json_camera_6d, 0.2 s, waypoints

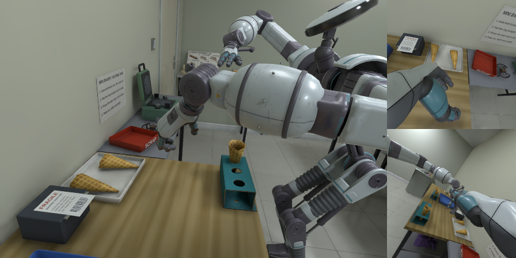R 146 -222 1010, -20 98 1, -25 -4 -97, 35, tips 72 128 92, 38 177 119, 6 190 126. L -38 26 751, 25 44 86, 89 -45 -2, 64, tips 21 -16 153, 30 -100 155, 6 -100 154. Base. Camera 494, 7 -92 -39
{"right": {"position": [0.146, -0.222, 1.010], "rotation": [0.948, 0.191, -0.256, -0.252, -0.044, -0.967], "gripper": 0.035, "thumb": [0.072, 0.128, 0.092], "index": [0.038, 0.177, 0.119], "middle": [0.006, 0.190, 0.126]}, "left": {"position": [-0.038, 0.026, 0.751], "rotation": [-0.379, -0.776, 0.505, 0.892, -0.451, -0.023], "gripper": 0.064, "thumb": [0.021, -0.016, 0.153], "index": [0.030, -0.100, 0.155], "middle": [0.006, -0.100, 0.154]}, "base": [0.000, 0.000, 0.000]}

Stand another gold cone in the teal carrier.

{"right": {"position": [0.146, -0.222, 1.011], "rotation": [0.948, 0.189, -0.257, -0.253, -0.046, -0.966], "gripper": 0.036, "thumb": [0.073, 0.128, 0.092], "index": [0.038, 0.177, 0.119], "middle": [0.006, 0.190, 0.126]}, "left": {"position": [-0.105, 0.026, 0.763], "rotation": [-0.580, -0.636, 0.509, 0.791, -0.589, 0.166], "gripper": 0.064, "thumb": [0.021, -0.015, 0.153], "index": [0.030, -0.100, 0.155], "middle": [0.006, -0.100, 0.154]}, "base": [0.000, 0.000, 0.000]}
